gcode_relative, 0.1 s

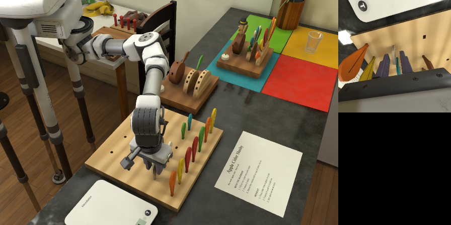R 600 -483 79, 6 13 -99, -92 39 0, 26. Base. Camera 691 -1056 844, -6 73 -68, 99 10 2

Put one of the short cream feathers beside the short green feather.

G91 G1 X0.0 Y0.0 Z0.0 A0.0 B0.0 C0.0 S0.0
